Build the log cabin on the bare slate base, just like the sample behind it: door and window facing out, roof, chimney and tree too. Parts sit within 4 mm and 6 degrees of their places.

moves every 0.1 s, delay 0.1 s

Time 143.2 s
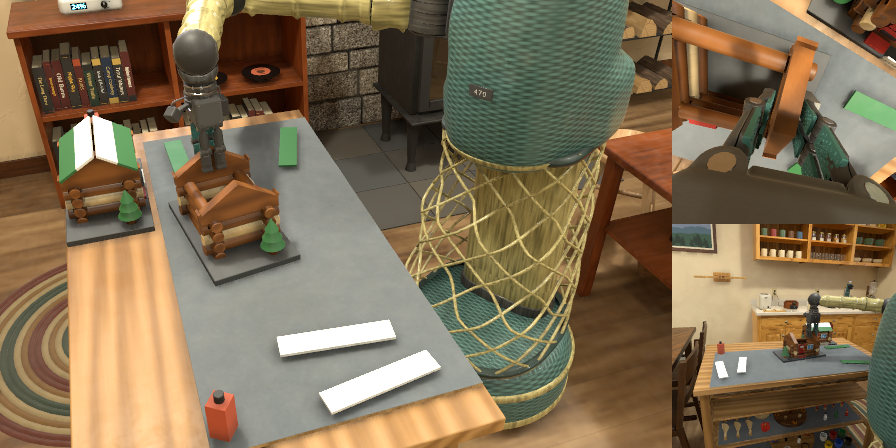C535 R433674566500600500456500590034e434623685

R501496500
R501489500
R500477501500499500500
R497462504500496500500
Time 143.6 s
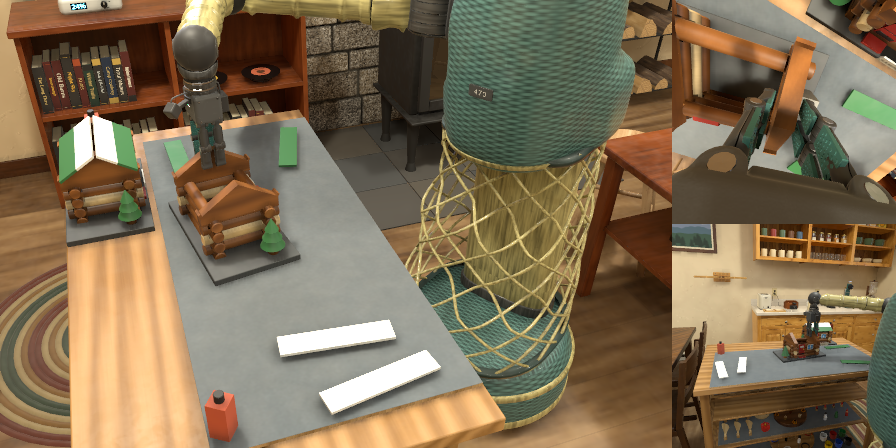C535 R433669566500600500456500590034e434621685

R492460514500488500500
R483475529500476500500e504499526
R475495542500467500531
R472513546500464500500
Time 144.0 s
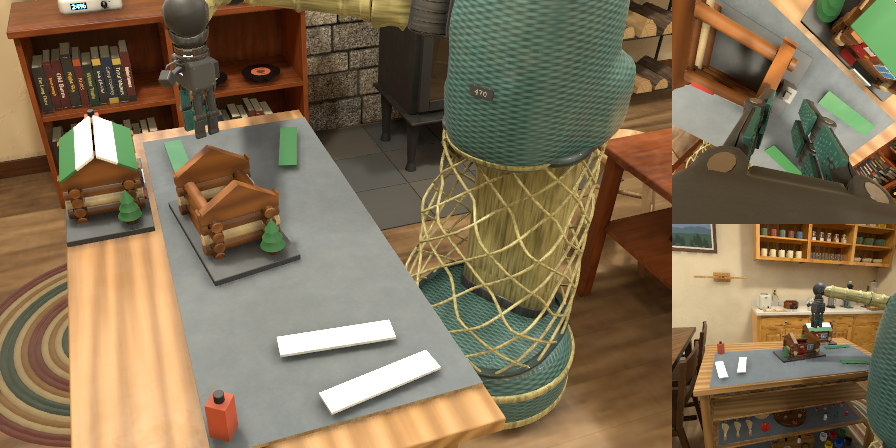C535 R427658578500600500429500570038e436620696

R473523546500463500500
R475528545500463500500
R475531545500464501500
R474534544500464501500
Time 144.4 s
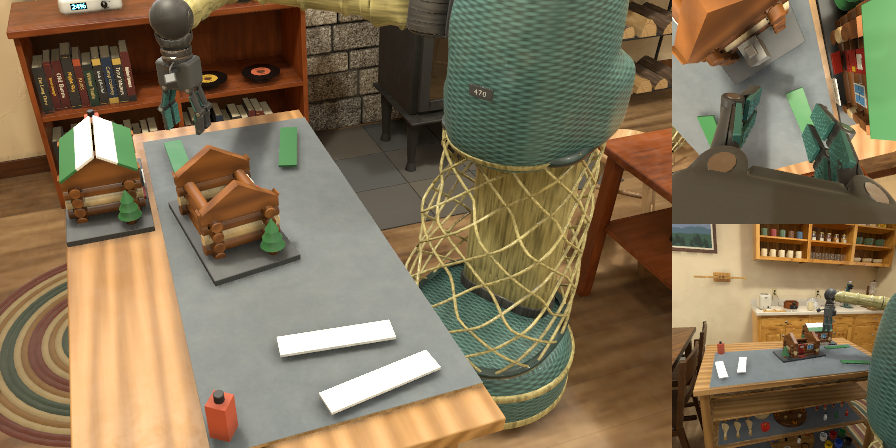C535 R417669596500600500404501528065e440623711

R475535542501466500500
R477535538501469500500
R482530531500474500500
R489523521500483501500
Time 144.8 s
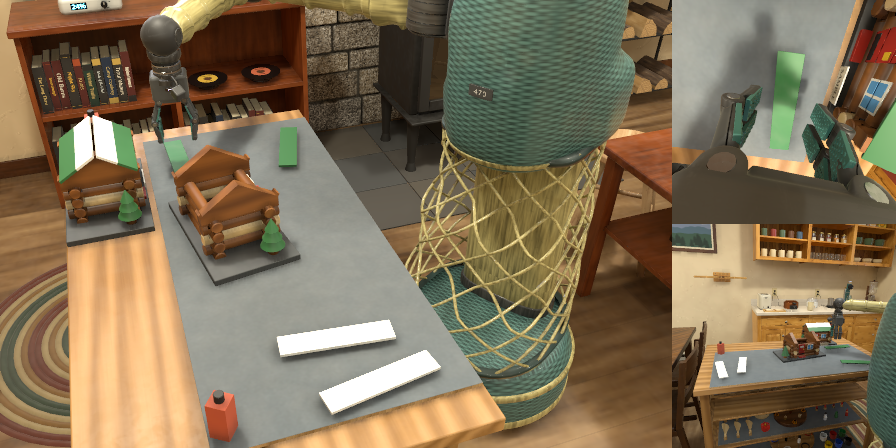C535 R406686616501600500403501474065e448628728

R495514511500491501500
R499506503
hold
hold
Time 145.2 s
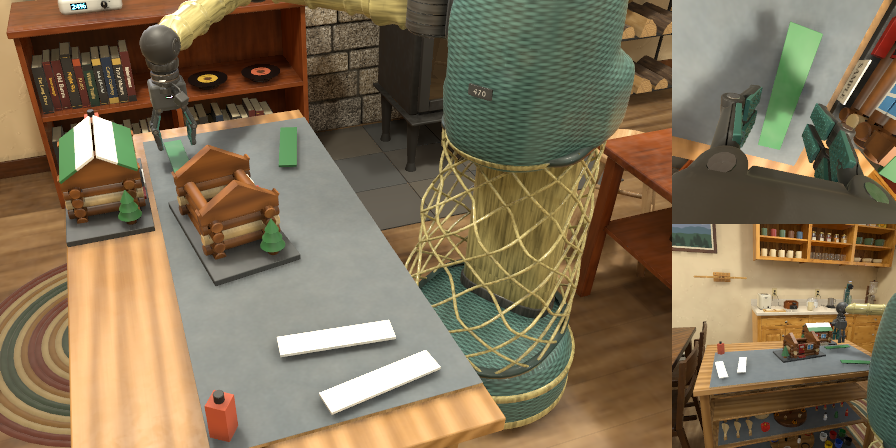C535 R404690619500600500406500467065e449628730

hold
hold
R500509500500499500500
R501519500
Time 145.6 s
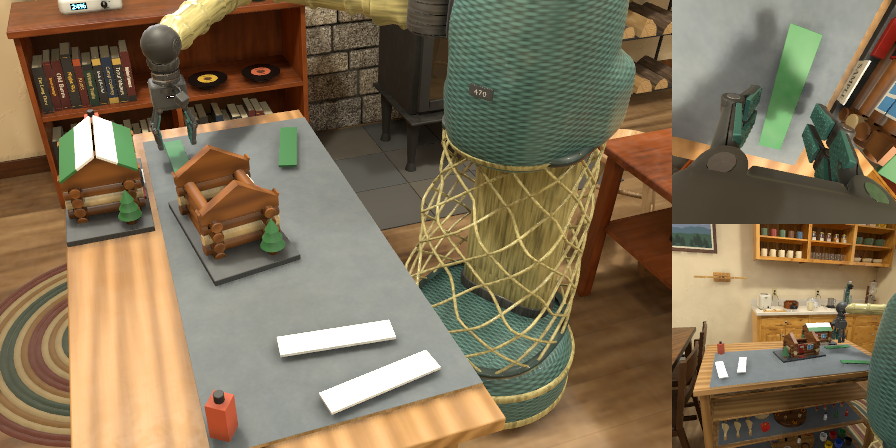C535 R404690619500600500406500467065e449628730

R501522499
R501521499e500506498
R501517500e500505499
R501511500e501504499
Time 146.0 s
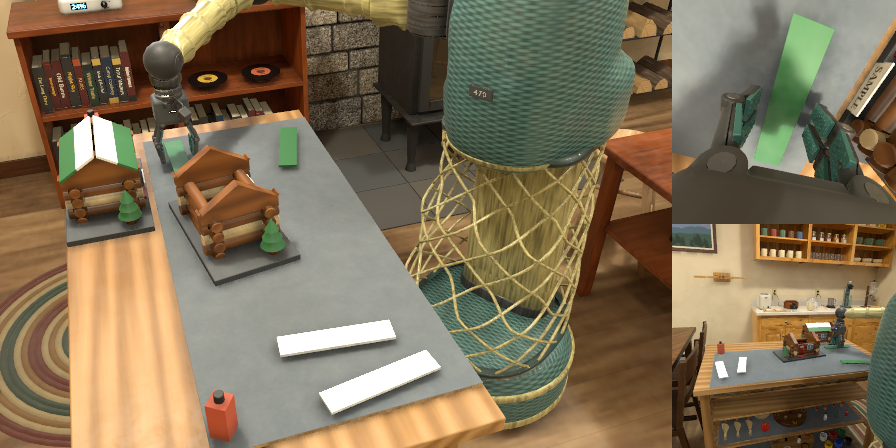C535 R404701619500600500406500466065e448630729

R501505500
R501501500500500500471
hold
hold
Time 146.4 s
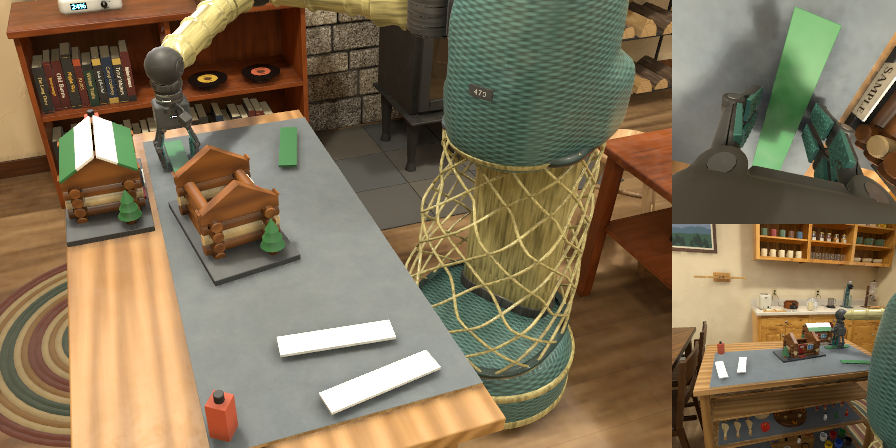C535 R404702619500600500406500466057e448631729

hold
R501498499
R501491499
R501481499
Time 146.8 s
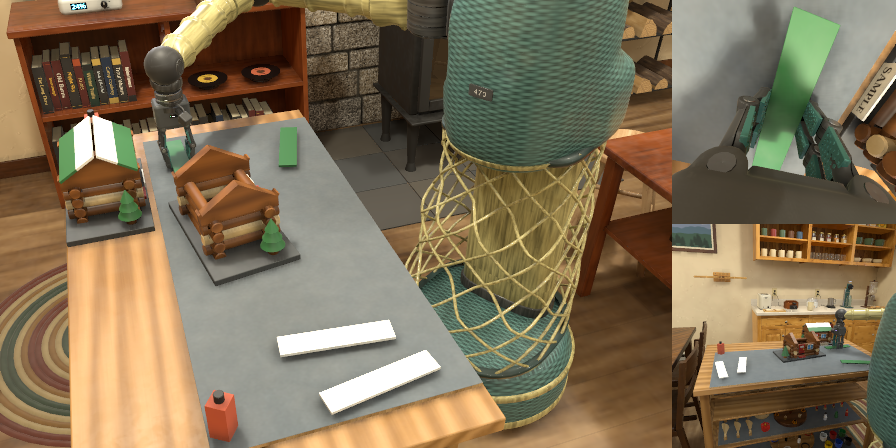C535 R404701619500600500406500466043e448631729

R502467499500500500490
R504456496500500501500
R509448490500500503500
R515446484499499504500
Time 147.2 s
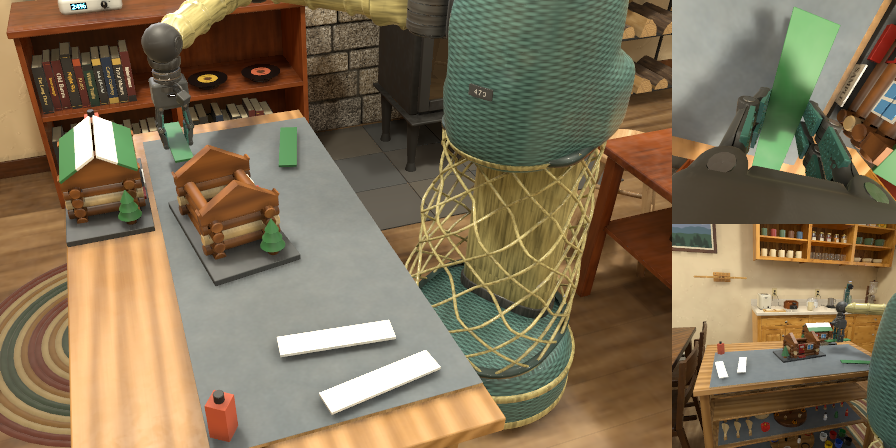C535 R406683617498600499406498466043e448628729

R523451476498499505500
R530459468497498507500
R535471462497498509500e490496480
R539480459496498510500
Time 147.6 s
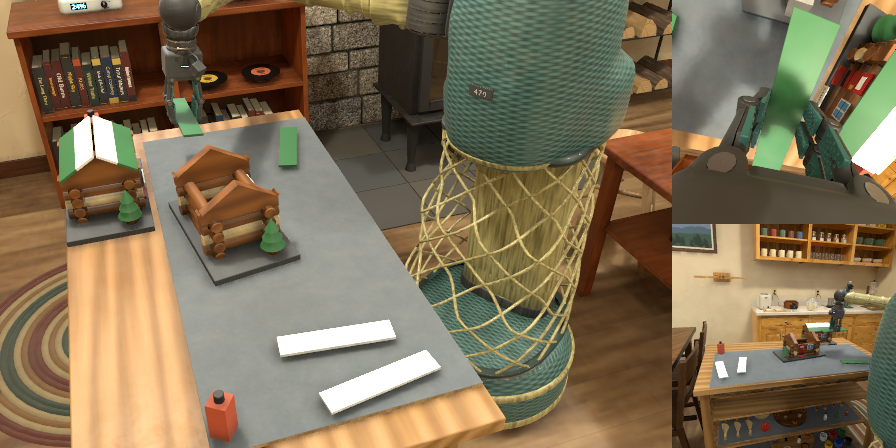C535 R418664603487599495408486464043e445624723

R541488458495498510500
R541493457495497510500
R542499456495497510500
R542502456495498510500e487500459
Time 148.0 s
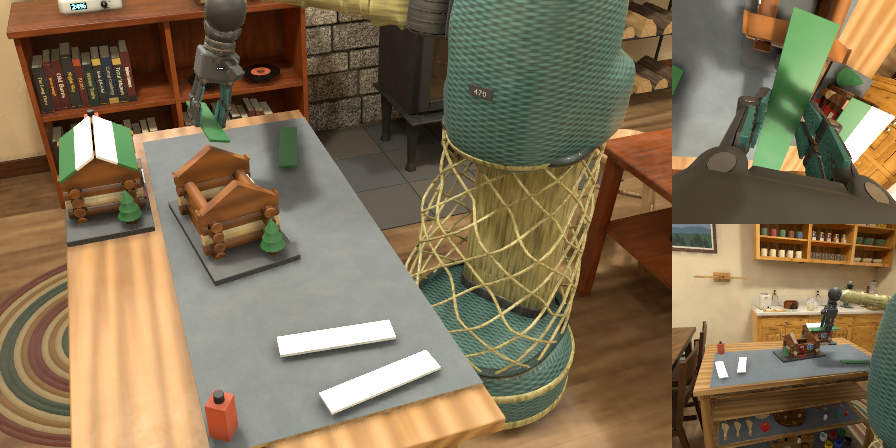C535 R433661586473596489412471462043e441622713

R541505456494498510500
R540508457494497510500
R538510460495497509500
R533511464496498508500
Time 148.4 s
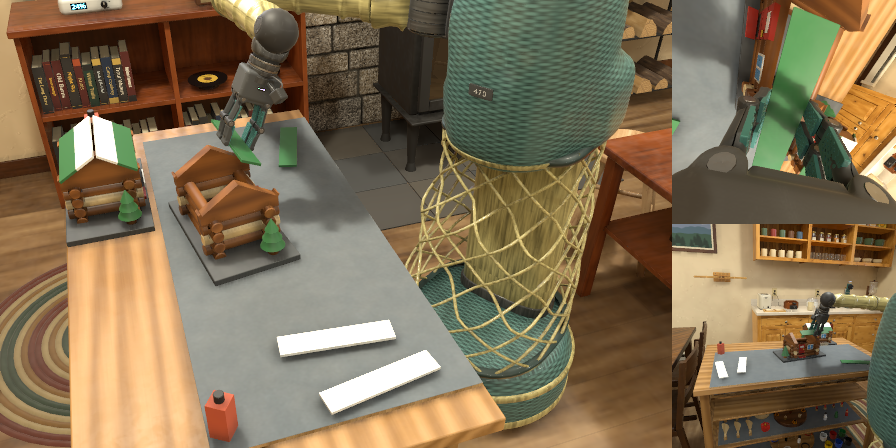C535 R450664567459589481419454462043e435621693

R524511474497498506500e496504465
R513509484498499503500e498506479
R505505494e499506492
R501501499499500500500e500501500
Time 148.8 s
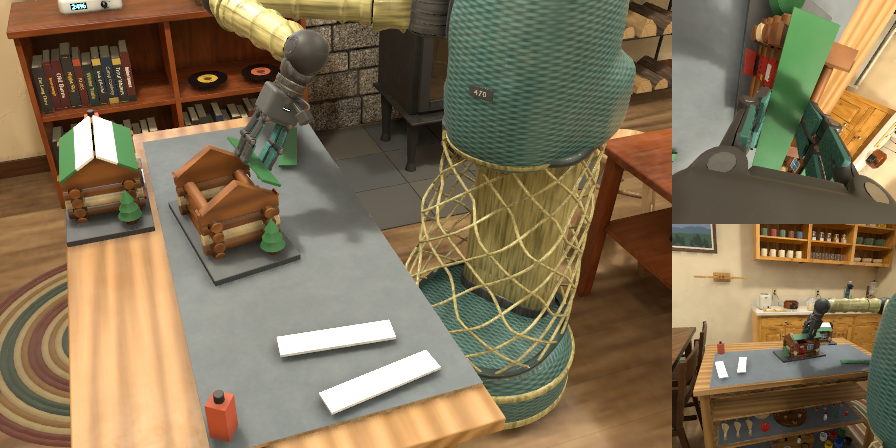C535 R459668556453585477424447463043e433623677

R500500500
hold
hold
hold
R499503499
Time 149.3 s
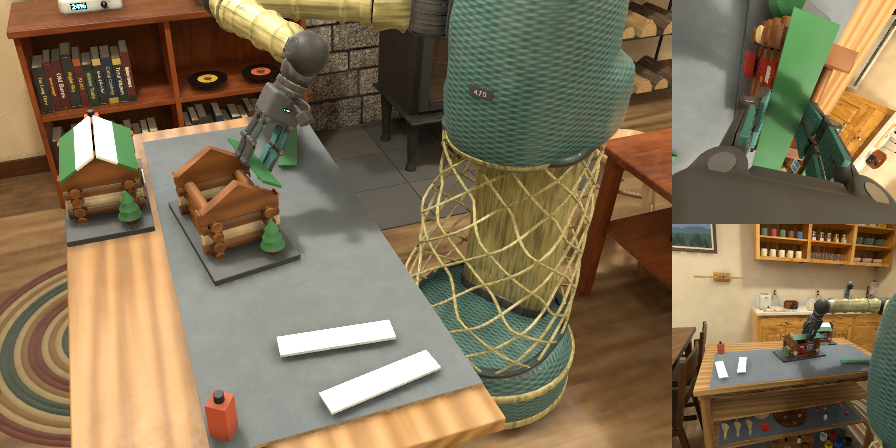C535 R459669556452585477424447463043e433623677

R497507498501499500500
R497508498
R497506498
R497505498
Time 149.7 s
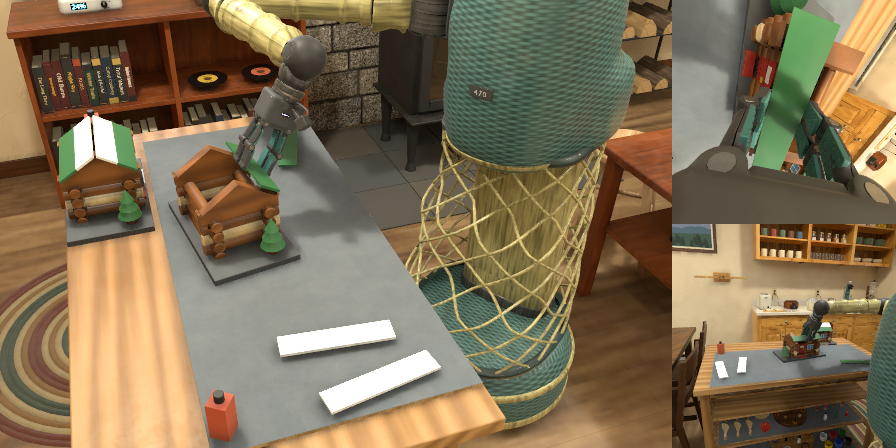C535 R458671556453585477424447462043e433623677

R498504498
R500503499
hold
R502501501
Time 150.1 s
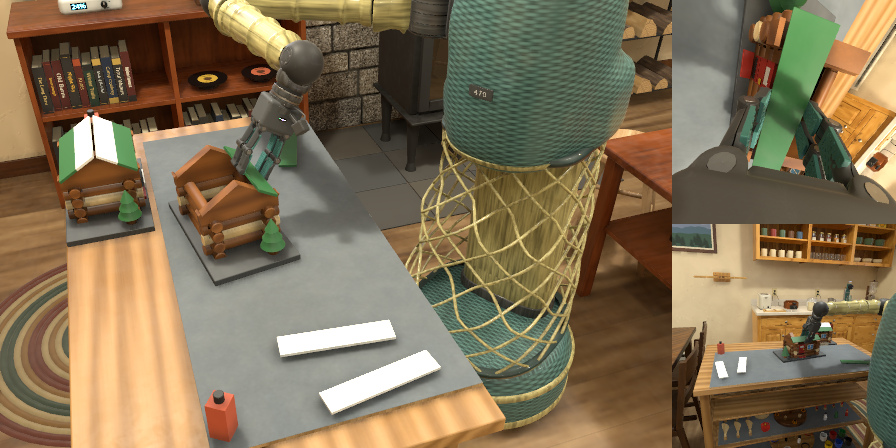C535 R457673555453585477424447462043e433624677

R502501501
hold
hold
R501500500500500500510
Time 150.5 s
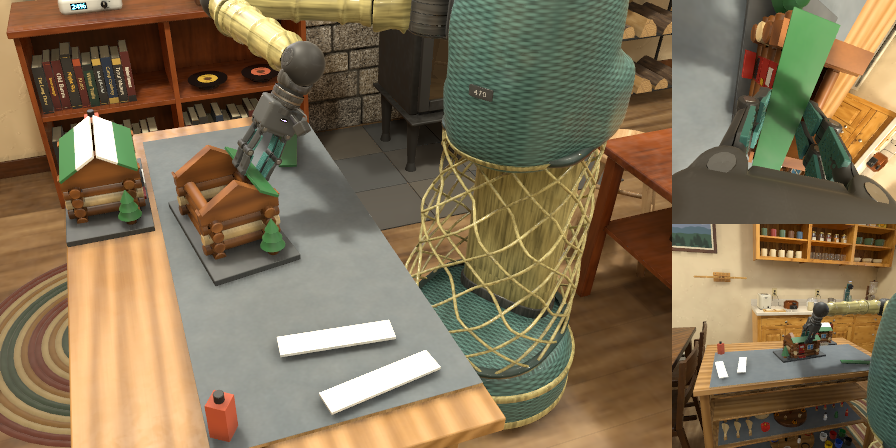C535 R457673555453585477424447462043e433624677

R501500500500500500509
hold
R500499500
R501498500
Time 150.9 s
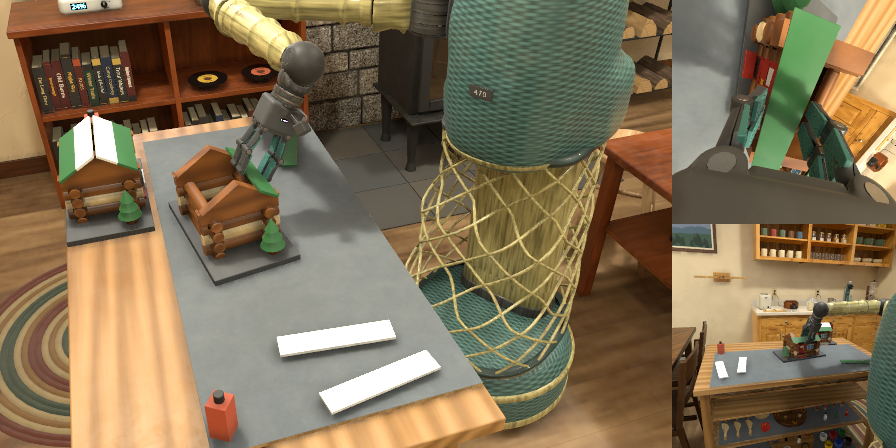C535 R457673556453585477424447462052e433624677

R504492502
R507487507500501500500
R508486522502504497500
R507490539503506493500e504499528
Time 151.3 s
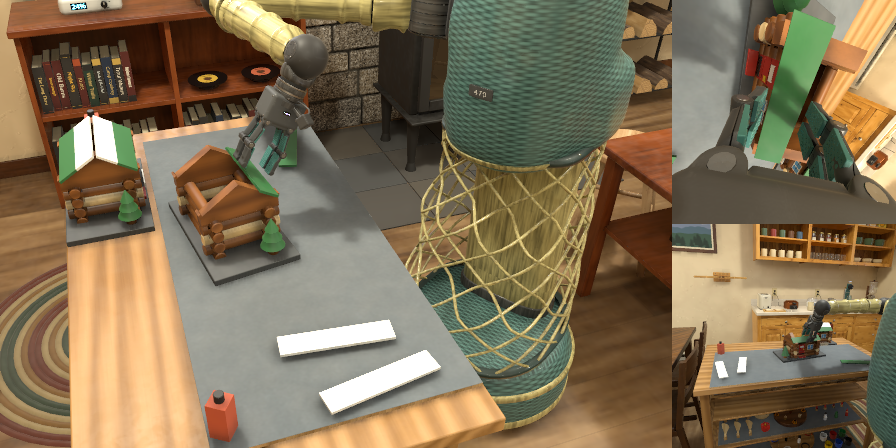C535 R460669560454586479422449463052e433622680

R506499552504508490500e505504544
R505509559505510488512e508505551
R505514560505511487500e511507556
R506516559505510487500e515509556
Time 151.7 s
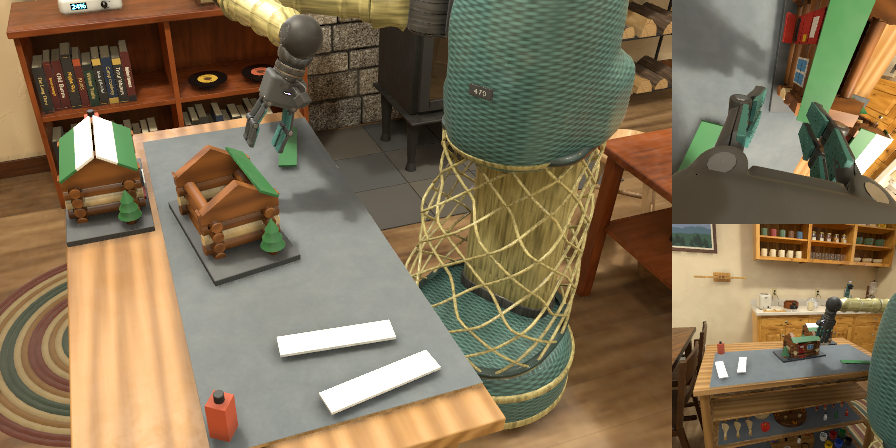C535 R463671584467594489410465473064e437624701

R507517559505510488500
R507518559504510488500
R508519558503510487500
R510520557503510487500
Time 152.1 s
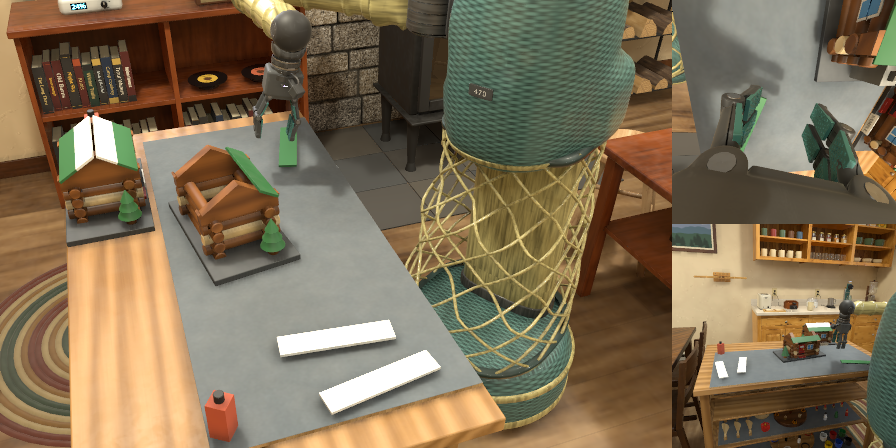C535 R466680610484599497402484485064e448627728

R509519552502509489500
R509519545501508490500
R507516533501506493500
R504512519501503496500
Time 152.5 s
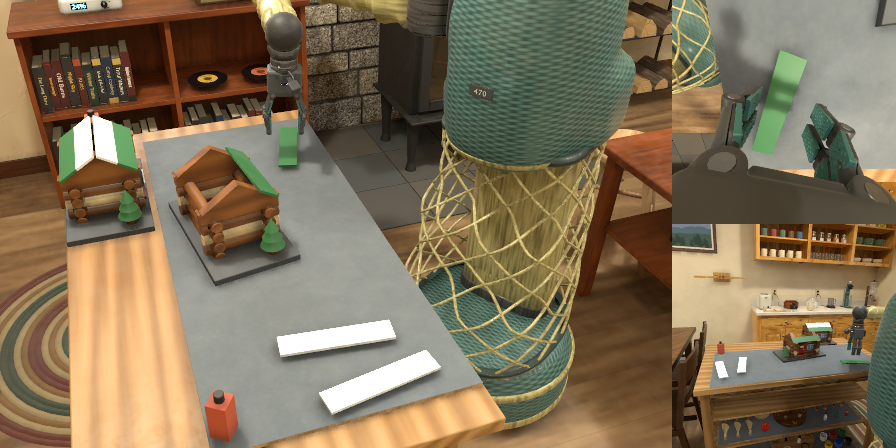C535 R470687628497600499400497496064e459629746

R502507507
hold
hold
hold
hold
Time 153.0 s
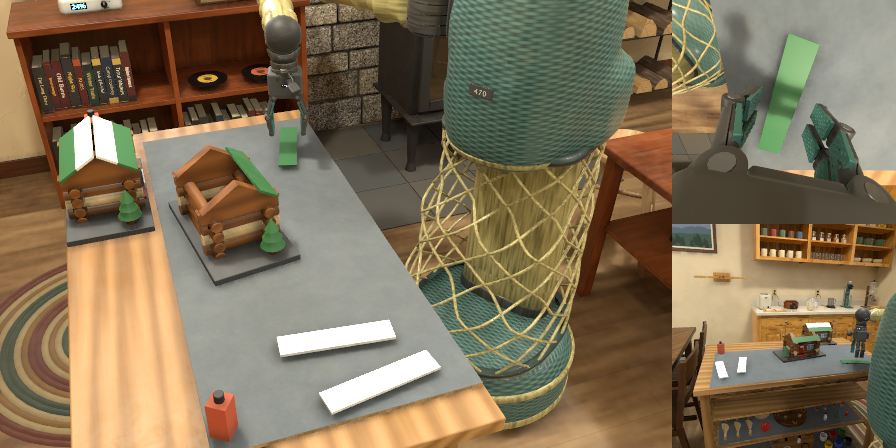C535 R471690632500600500400500498064e464629751

R500509499
R500519499
R501523499
R501522500
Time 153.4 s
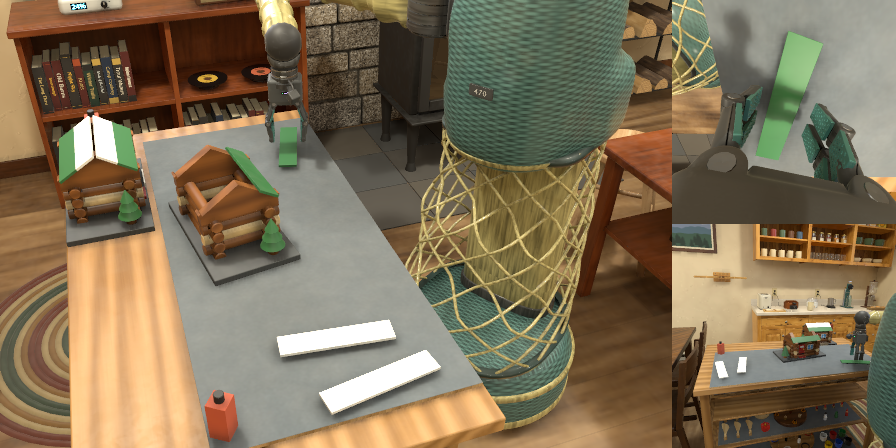C535 R471696631500600500400500498064e463630750

R501517500
R500511500500500500500
R500505500
R500501500500500500472
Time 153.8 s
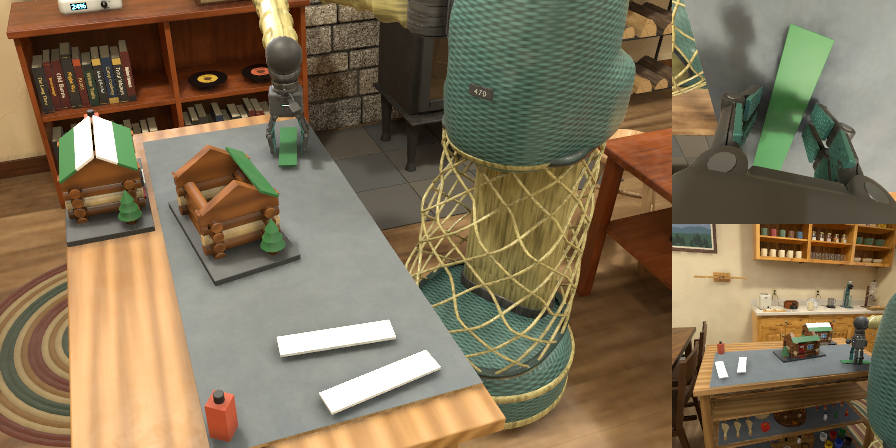C535 R471702631500600500400500498064e462630750

hold
hold
hold
R501498499
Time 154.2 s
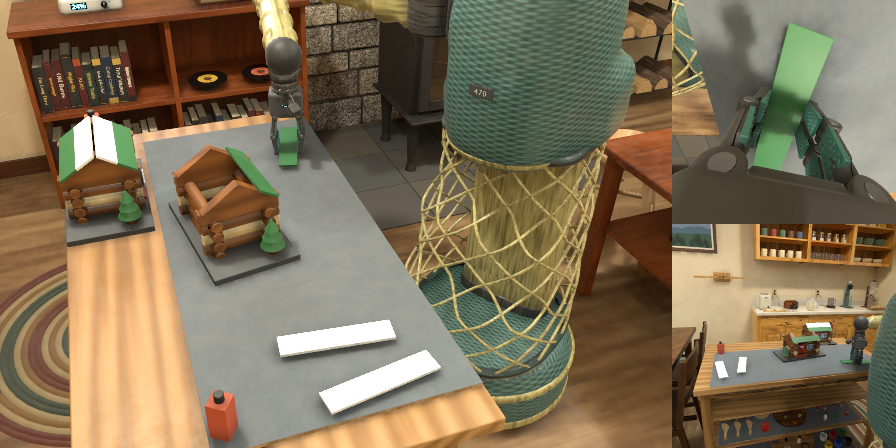C535 R471702631500600500400500498043e462630750

R501491499
R500480499
R498466495500499499490
R495453489500499498500
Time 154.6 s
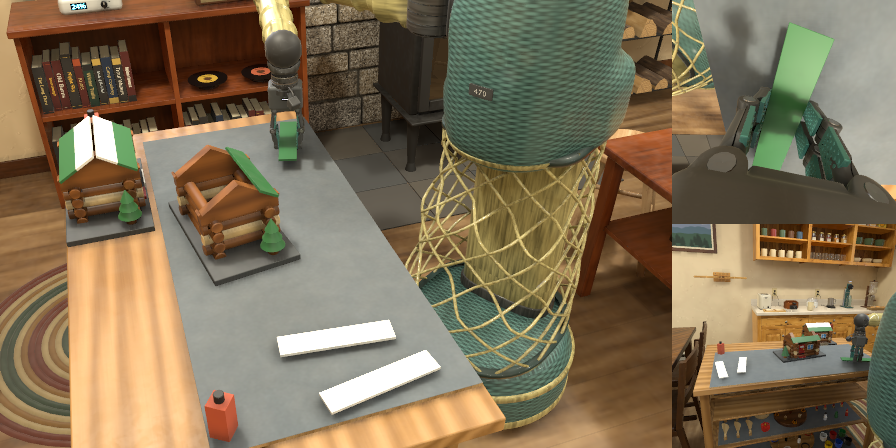C535 R470693631500600500400500497043e462629750

R490448480501498497500
R484448470501496495500
R480453460501495494500e470491456
R477461454501494493500e469494448
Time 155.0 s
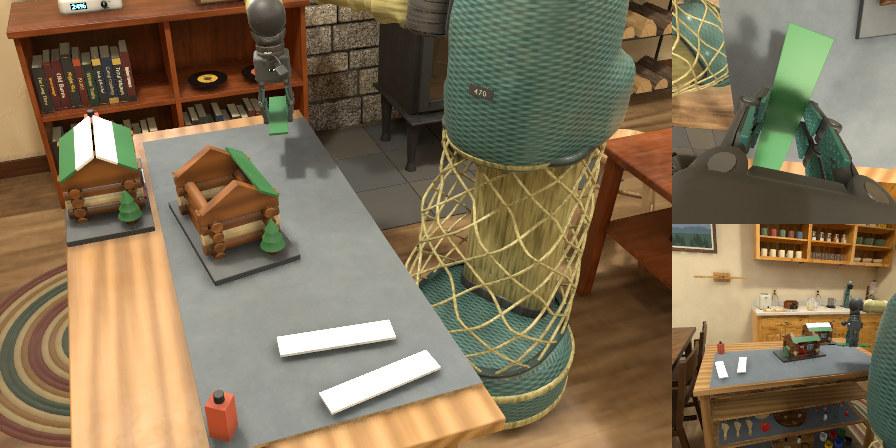C535 R464671619507600501401507492043e453626737

R476469449502494492500e470492444
R475475445502493492500e472491440
R474480442501493492500e475493436
R473485441501493491500e479495435
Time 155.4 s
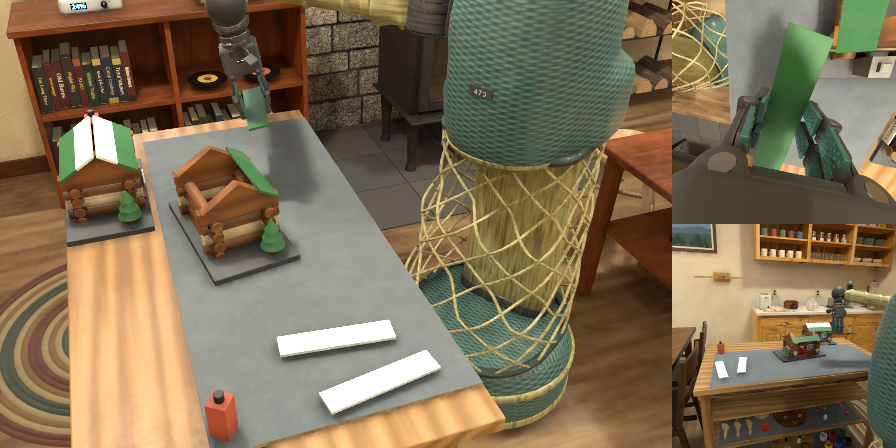C535 R452659596520598504404521483043e440623711

R474491441502492491500
R474494441502492492500
R475497440502492492500
R476500439503492491500e496480431
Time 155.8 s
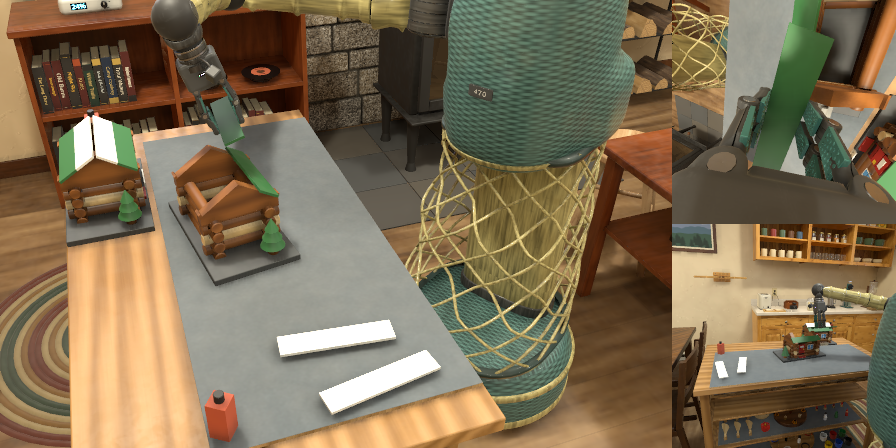C535 R439656570534594511411535472043e433620682

R477505439504492491500e501472426
R478508440503493492500e506474426
R482517446503493493500e510482430
R486523454503494494500e511497435
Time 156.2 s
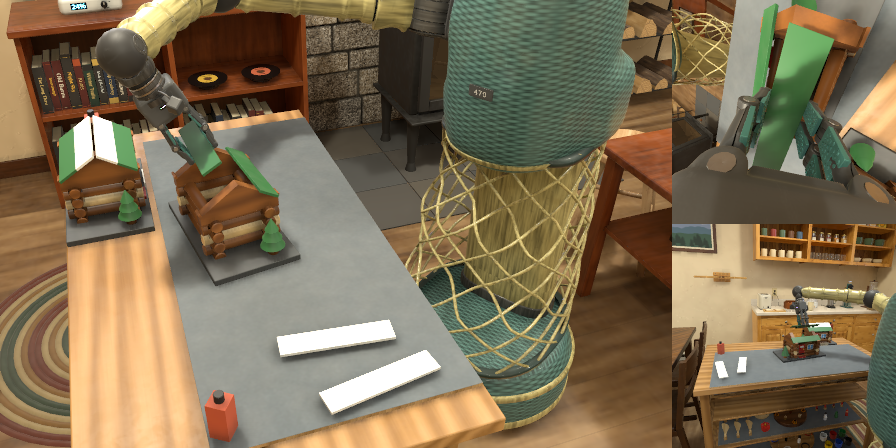C535 R429660545545587520421550465043e435610649

R493524471502496497500
R500522488501498499500
R502513498
hold
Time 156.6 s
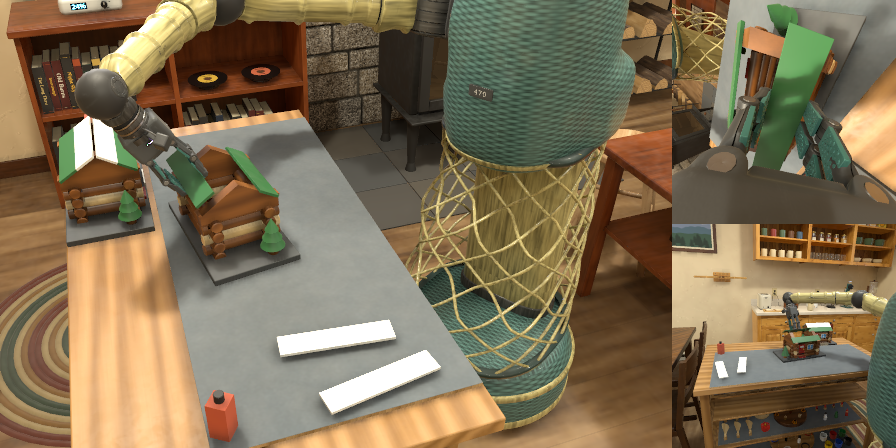C535 R427668537548584524424553463043e437613637

hold
hold
hold
hold
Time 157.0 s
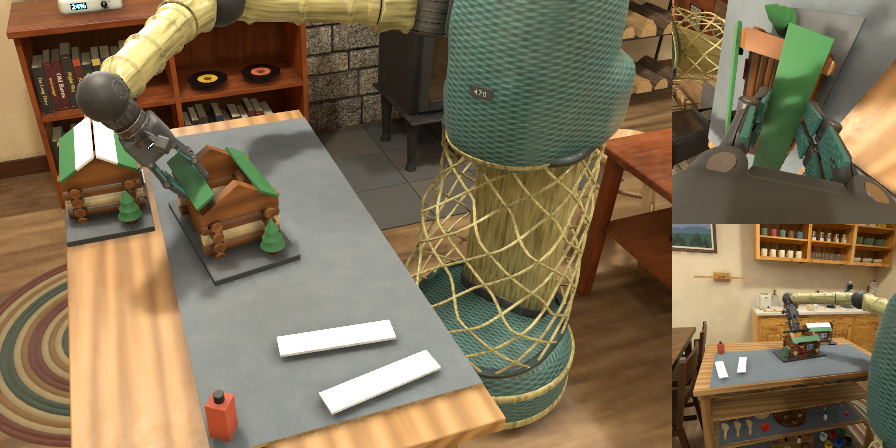C535 R427668537548585524424553463043e437613637

hold
R501499501
hold
hold
hold
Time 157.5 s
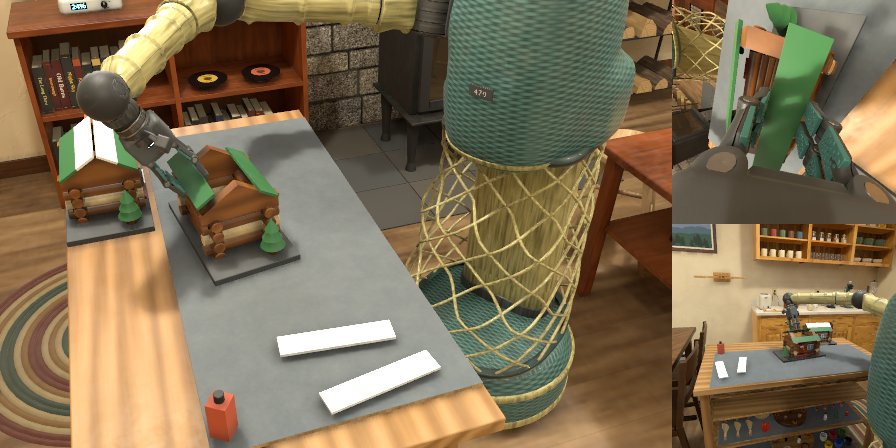C535 R427668537548585524424553463043e437613637

R503504501500499500500
R505507502
R504508502
R503506501
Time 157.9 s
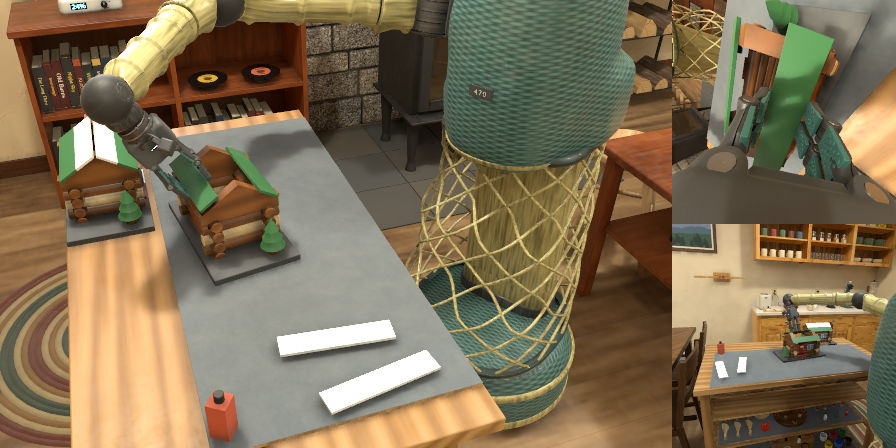C535 R428671538547585524424553462043e436614638

R504505501
R504504502
R502502501
R500501500
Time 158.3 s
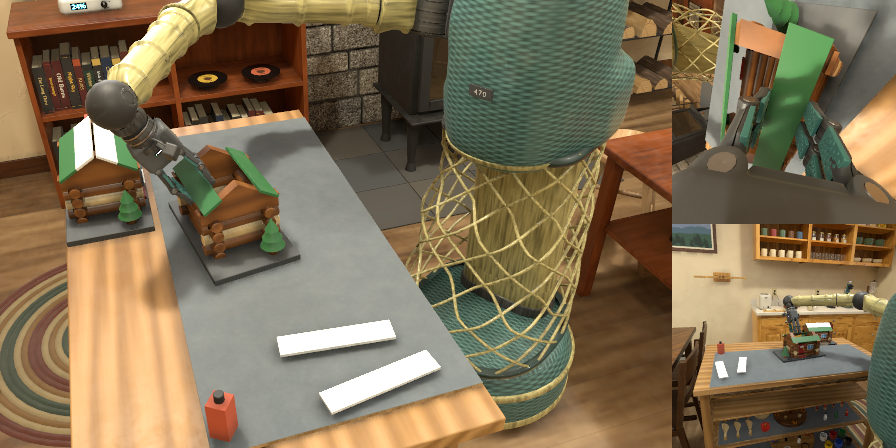C535 R429673539547585524424553462043e436615639

R499501499500500501500
R499501499
hold
hold
R500500500500500500510
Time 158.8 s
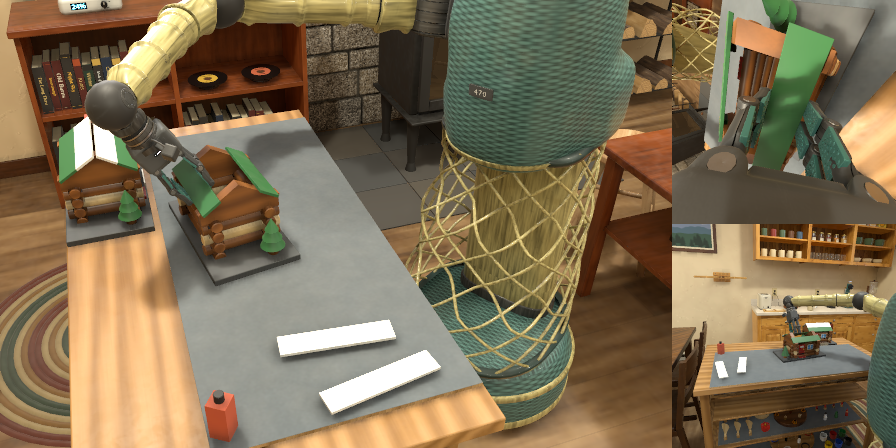C535 R429673538547585524424553462043e436615639

R500500500500500500509
hold
hold
R501498499
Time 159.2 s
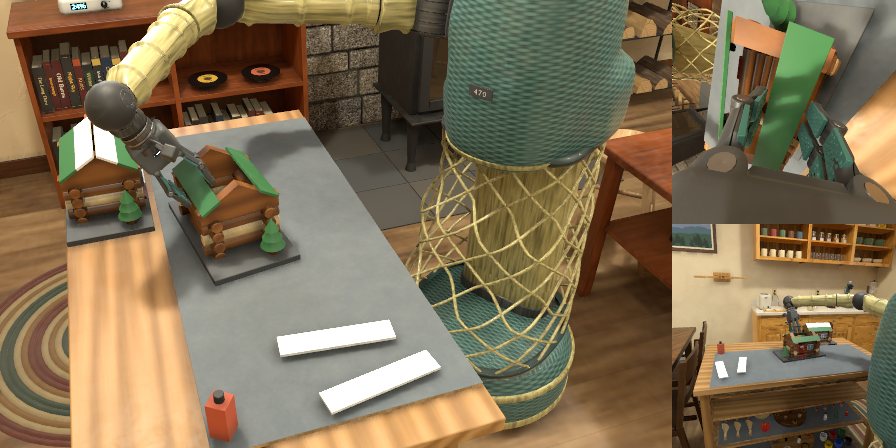C535 R429673538547585524424553462052e436615639

R498493498
R494487496
R491480494
R489476493e506480488
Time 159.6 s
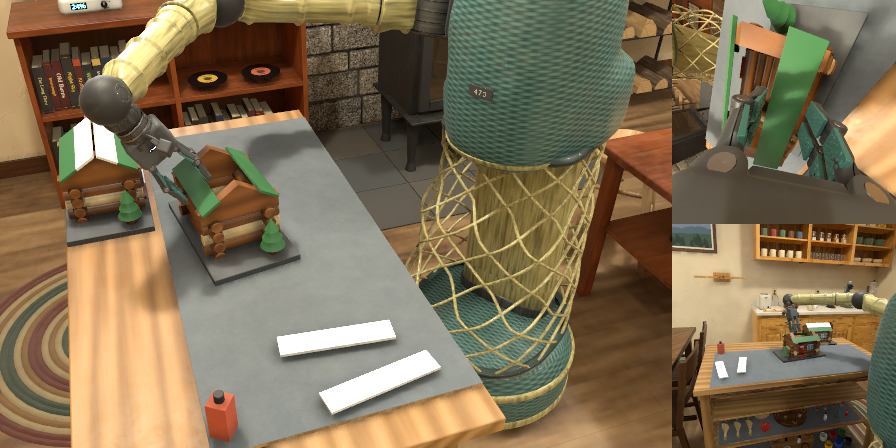C535 R427670537547585524424553462052e436614638

R491478494e506479489
R495483497
R498492499
hold
